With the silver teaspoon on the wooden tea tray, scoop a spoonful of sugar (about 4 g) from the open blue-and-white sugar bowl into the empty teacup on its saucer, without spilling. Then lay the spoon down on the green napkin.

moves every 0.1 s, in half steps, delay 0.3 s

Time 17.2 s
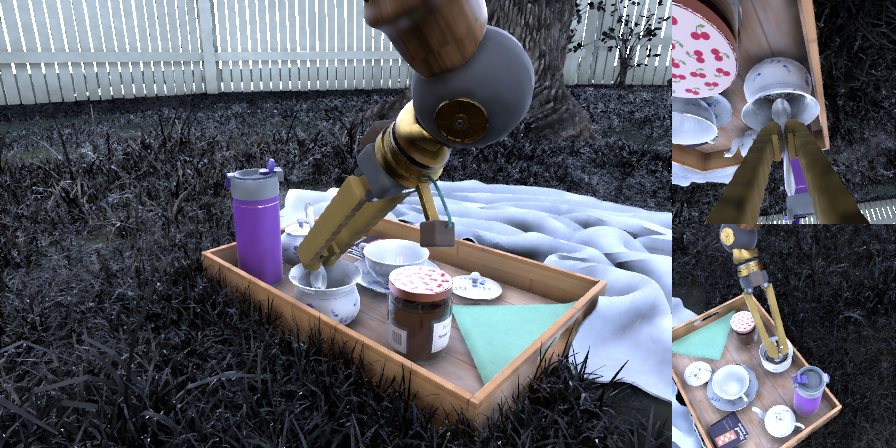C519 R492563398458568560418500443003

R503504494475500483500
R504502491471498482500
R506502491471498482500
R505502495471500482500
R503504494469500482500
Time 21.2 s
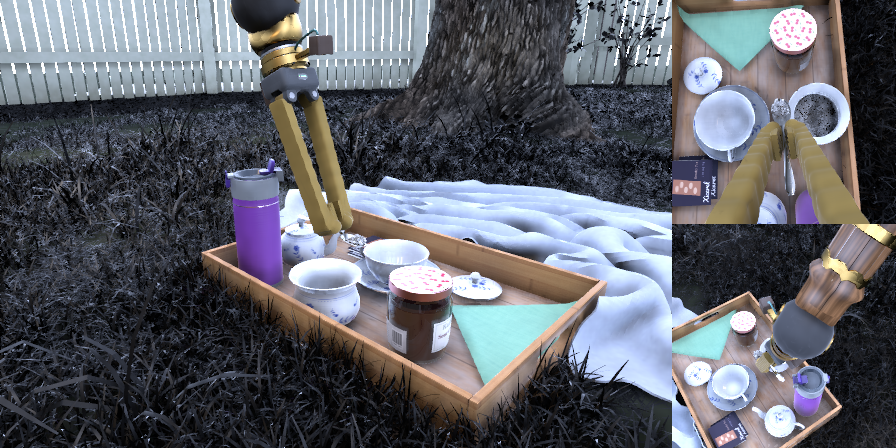C519 R498556411529593476438499421003

R531512530502464498500
R527508527505468497500
R522504522507476497500
R519502518511488498500
R516500515522508500500
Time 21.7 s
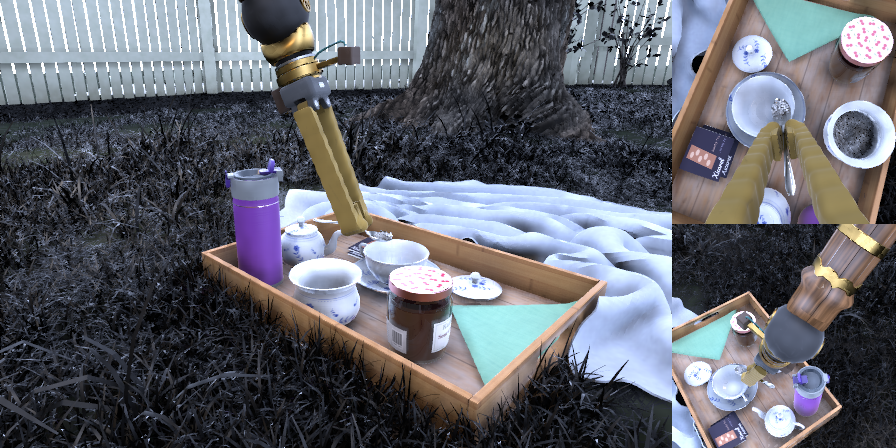C519 R507559420535593487469499405003

R510500514534528504500
R506500513544540506500
R506500511548548507500
R509502508551554509500
R511502508553556510500
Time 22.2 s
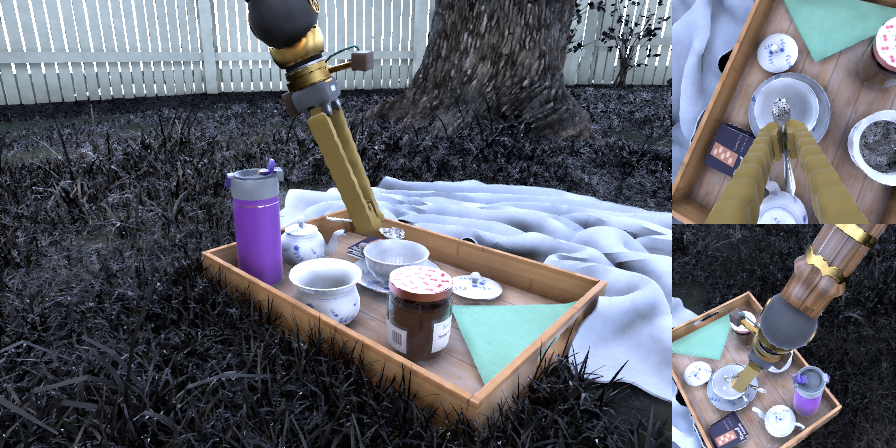C519 R512560425537593502470514406003

R511498506555556510500
R512496500555558510500
R513494496559558511500
R512492492561558511500
R510492488563556514500
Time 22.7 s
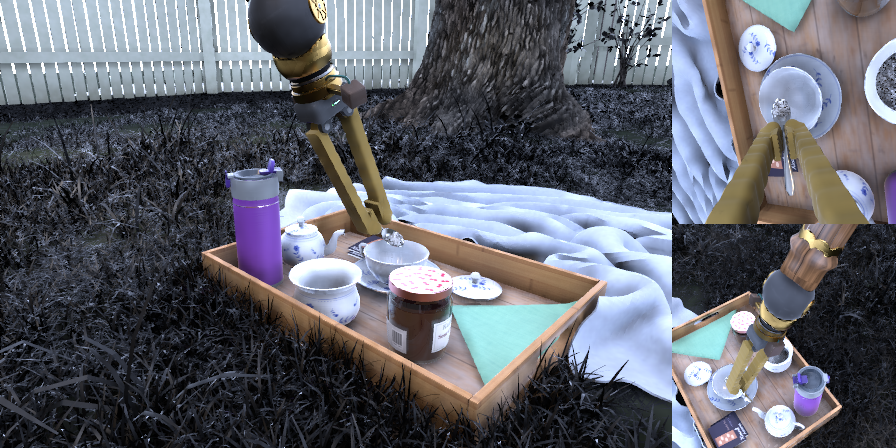C519 R514561428537589527429545446003

R511492486563554514500
R509494483565548512500
R508494481565544510500
R504496480564538506500
R500498480562532503500
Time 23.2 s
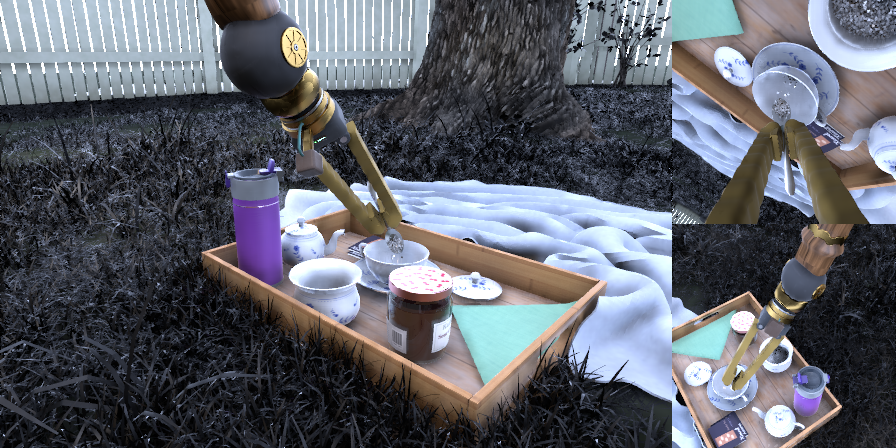C519 R518559426547573549413545517003

R500500480559526501500
R497502481553520498500
R495504483546514494500
R494502487538510493500
R495502493523506494500
